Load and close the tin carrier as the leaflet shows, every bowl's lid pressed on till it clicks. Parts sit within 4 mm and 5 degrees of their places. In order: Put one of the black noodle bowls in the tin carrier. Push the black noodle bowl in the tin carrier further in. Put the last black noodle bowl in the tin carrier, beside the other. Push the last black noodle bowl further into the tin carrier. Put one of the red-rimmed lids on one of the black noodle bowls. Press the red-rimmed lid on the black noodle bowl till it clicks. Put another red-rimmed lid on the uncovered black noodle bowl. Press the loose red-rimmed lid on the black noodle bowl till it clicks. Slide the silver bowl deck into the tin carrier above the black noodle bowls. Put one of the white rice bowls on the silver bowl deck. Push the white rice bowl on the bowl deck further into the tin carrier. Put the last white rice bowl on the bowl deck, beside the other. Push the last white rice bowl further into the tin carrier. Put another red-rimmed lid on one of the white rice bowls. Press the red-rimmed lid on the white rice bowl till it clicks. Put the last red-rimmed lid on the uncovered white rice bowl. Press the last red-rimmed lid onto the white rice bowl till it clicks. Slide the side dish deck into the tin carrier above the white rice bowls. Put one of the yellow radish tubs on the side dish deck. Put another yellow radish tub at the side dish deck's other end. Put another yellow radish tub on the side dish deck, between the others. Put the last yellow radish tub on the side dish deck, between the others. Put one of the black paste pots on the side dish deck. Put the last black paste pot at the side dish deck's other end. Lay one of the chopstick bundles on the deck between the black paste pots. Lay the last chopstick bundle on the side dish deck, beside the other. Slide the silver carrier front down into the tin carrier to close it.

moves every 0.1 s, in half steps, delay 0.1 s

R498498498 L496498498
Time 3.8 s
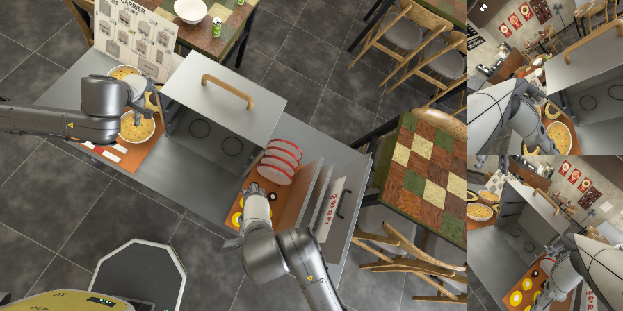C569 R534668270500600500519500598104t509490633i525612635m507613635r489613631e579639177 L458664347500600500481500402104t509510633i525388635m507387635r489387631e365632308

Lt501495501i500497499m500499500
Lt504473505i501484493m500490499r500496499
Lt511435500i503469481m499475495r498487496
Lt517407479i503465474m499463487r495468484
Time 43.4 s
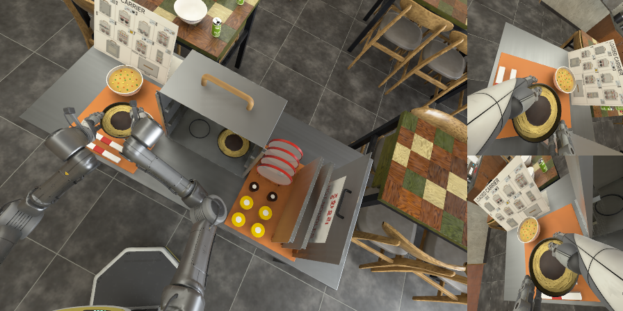C569 R426709357409538517539567563041t530604601i529655605m504667606r480660601e514713271 L424709357572538559565433464039t530396601i529345605m505336611r481344605e360725264

R583496428500498502500m501497504r502493508 L597494430500506498500r501506506e558512491
R585502434500500502500r502493508 L597502436m500501502e558512489
R587516440m501497504r502493508 L599514442502508496500m500502503e556514485
R587526448500500502500m500497505r502493509 L601524450502508496500m500502503e556512483
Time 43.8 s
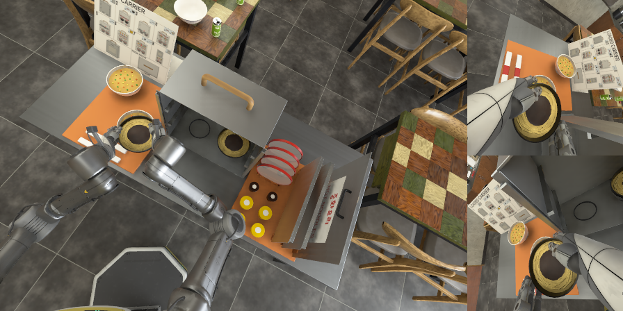C569 R445709343409538519540567562040t530604601i529655605m505667607r481658603e531717260 L443709343572538557565433463039t530396601i529345605m505335610r481344605e371727262

R587530460500502504500r502492509 L601530462502508496500m500502502r501506507e556508485
R588532474500504504500r502491510 L602534476500508496500m500502502e554500491
R586536498500504502500m500495506 L600536500500510496500e544486507
R584538518500504502500m500495506 L598536522502510496500m500504505e533464527
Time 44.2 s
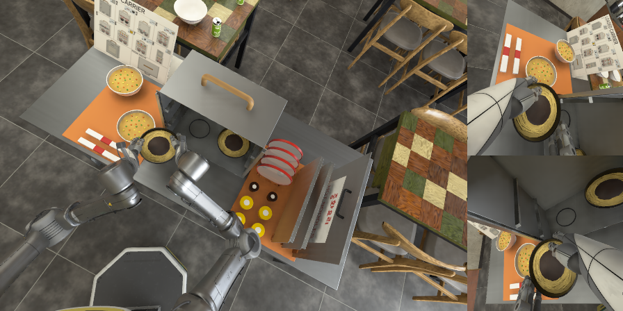C569 R465715336410537522542567561040t530604601i529655605m505667609r481657604e545720244 L463716335575538555563433461040t530396601i529345605m505333608r481342604e382729259

R581540535500504504500 L595538538502510496500e527450540
R575536539500506504500r502492509 L589534540502508496500m500505506r502508509e525438546
R559526531 L573526533502508496500m500504505e523442540
R538516519500504504500 L552514521m500505505r502509509e519454528
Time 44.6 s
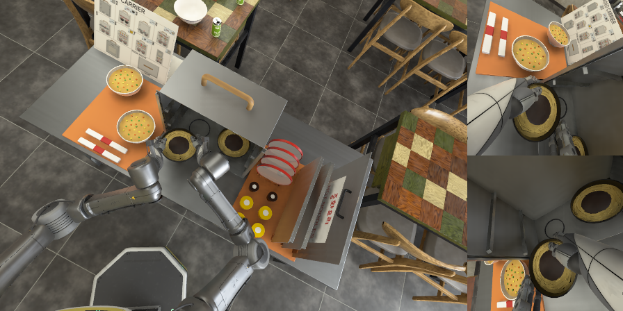C569 R483724342411538525545567559040t530604601i529655605m505667609r481657604e552720238 L481724342577538551561433458040t530396601i529345605m505332608r480342604e388720266

R514508510 L530506509r502509509e514474516
R500502502m499495505r501492508 L516500502500504496500m500505505e510488506
Lm500505505r502508509
Rm499495505 Lm500505506
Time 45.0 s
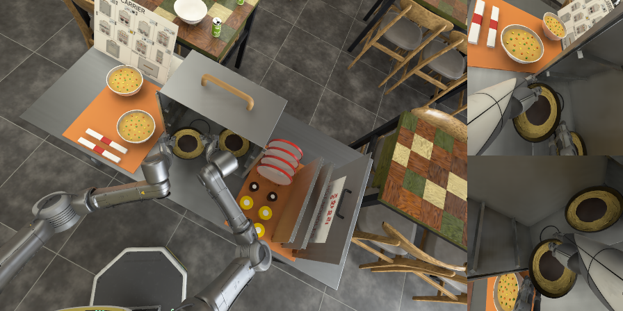C569 R490727346411538527546567558040t530604601i529655605m505666610r481656606e553719237 L488727346578538550561433456039t530396601i529345605m505334609r481343604e390714270

Rm499496505 Lm500505506
hold
Lm500504505r502508509
R488494498m499496505 L508494498
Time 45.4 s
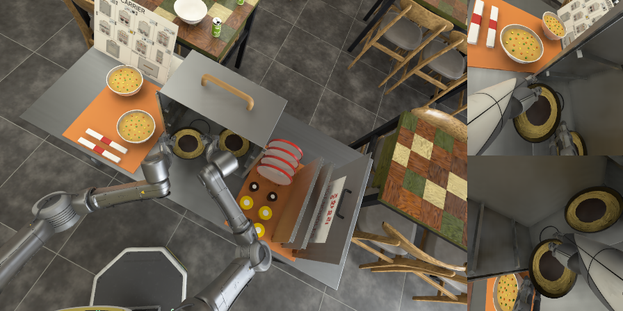C569 R491727346412538527547567558040t530604601i529655605m505666610r481656605e553719236 L488727346578539549560433456039t530396601i529345605m505335611r481344605e390714270

R494496508m499496504 L512498508
R498502522m499495506 L518502522m500503504
R505508536500498504500 L525506536m500503503e526474510
R509512544m500495505 L529508543r502509508e532466511
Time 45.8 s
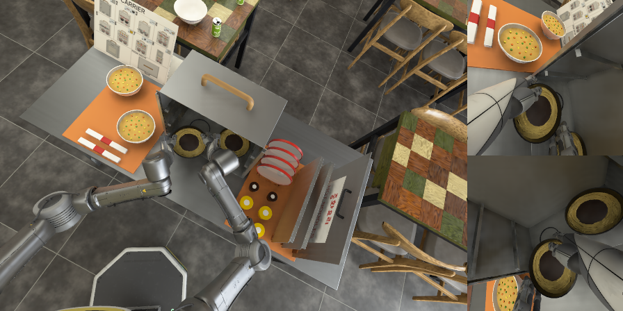C569 R492728348412538527547567558040t530604601i529655605m504667609r480656605e552719238 L489728348578539549561433456039t530396601i529345605m505334610r481344606e392713271

R507512538m500493507r503493508 L527510538m500505505e532470507
R501514528 L522512524m499505505r502507506e528480501
R496512516m500494506 L516510512m499504503r502505505
R496508508m500494506r503491509 L510506506r502504504
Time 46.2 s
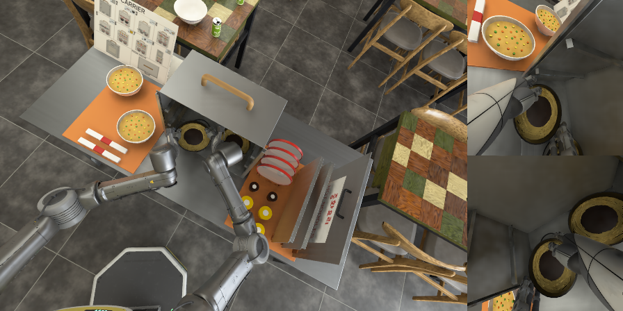C569 R496732357412538527547567557040t530604601i529655605m505666609r481657604e550717243 L493732357578539549561434456039t530396601i529345605m506335611r481346608e397707273

R500502502m500494506 L502502500m499503502
R504500500m499494507 L492500494m498503502
R506498486500502504500m499496504 L488500482500506494500m498502500
R507498472500506504500 L485500470500508496500m499500498e466516501
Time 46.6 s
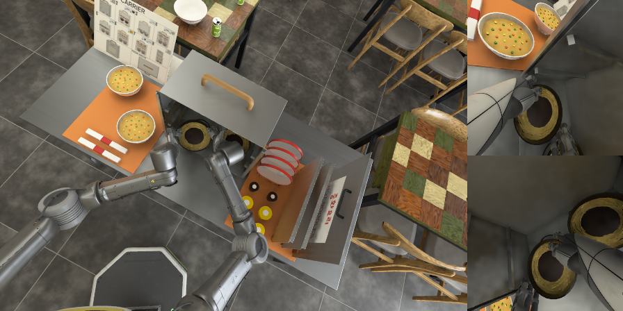C569 R498734358412538527547567558038t530604601i529655605m505663613r482654608e550717243 L492733357578538549560433456038t530396601i529345605m505337613r482348609e397708272

R505498452500510502500m499501499r501498503 L487498454500512496500m500497495r500501502e466528493
R499498438502512502500m500504496 L489498442500514498500m501497496r499500501e466532489
R489500434500516502500m500505496r498504496 L491500440500518498500m501498499r498495495
R477504438500518502500m500504497r498505494 L489504446502522500500
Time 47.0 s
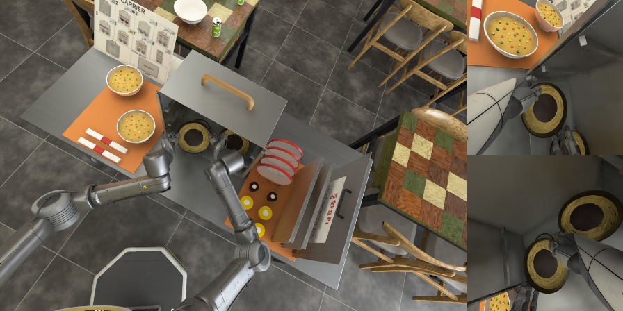C569 R499734350413537533550568554038t530604601i529655605m504662614r483650612e553721234 L491734349582537543556432452039t530396601i529345605m504335610r482349611e390713271

R461508449500522500500r498505494 L487508454500526500500r499496495
R447510457500526500500m500500499r499503496 L483510458500528500500
R439510461500530500500m500502498 L481508462500530498500e448502505
R437510463500530500500 L483510462500532498500
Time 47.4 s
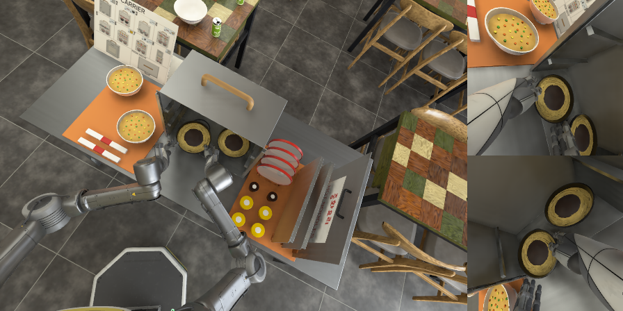C569 R493735339420537547558568546040t530604601i529655605m504665611r481656606e549730226 L489735339588537529547433443039t530396601i529345605m505334610r481344606e380718270

R439512467500528502500m500502498 L487512468500530500500
R446512477500524502500m500502497 L494512474500526500500
R462512497500518500500 L502510492500518500500
R478510516500510500500m500500499 L510508508498512500500
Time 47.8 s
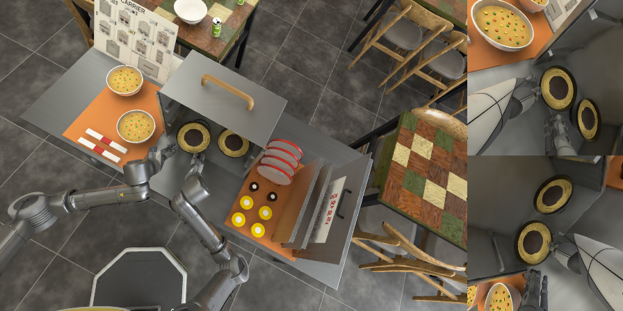C569 R482738334431537562566568533040t530604601i529655605m504666610r481656605e536740223 L487738332593536511534433435039t530396601i529345605m505334610r481344605e371718270

R495506530m500499501e488498526 L514504524
R505502536e499490528 L517502534
R509498538i501499501e501488530 L517500536
R511496540e499486530 L515496538e526466520
